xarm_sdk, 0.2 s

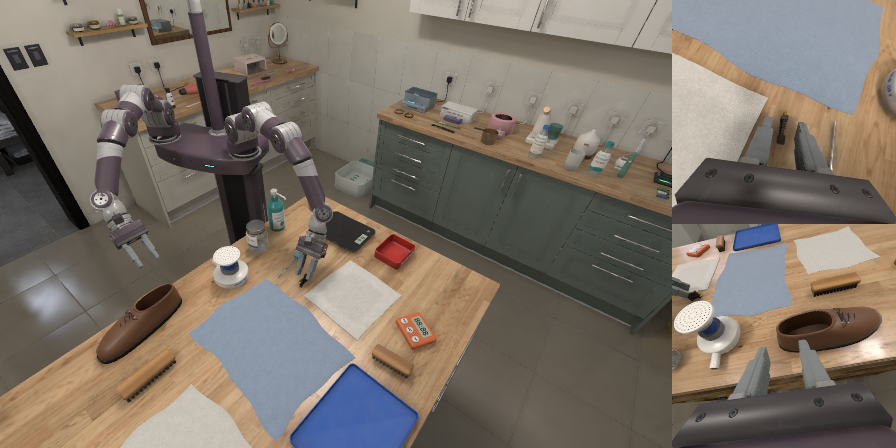R 614 123 150, 31 70 -64, 92 -40 1, 42. L 433 577 47, 56 -11 -82, -19 -98 0, 32. Base. Camera 1187 881 960, -74 -19 -65, -28 96 3
right.set_servo_cartesian([614.5, 123.0, 150.3, 179.1, -49.9, 67.4])
right.set_gripper_position(377)
left.set_servo_cartesian([432.6, 576.9, 46.8, 179.8, -35.1, -11.1])
left.set_gripper_position(292)
base.move(0.0, 0.0, 0.0)

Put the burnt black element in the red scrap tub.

right.set_servo_cartesian([614.4, 122.7, 150.4, 179.1, -49.9, 67.4])
left.set_servo_cartesian([432.7, 577.5, 29.1, 180.1, -35.3, -11.3])
base.move(0.2, 0.0, 0.0)
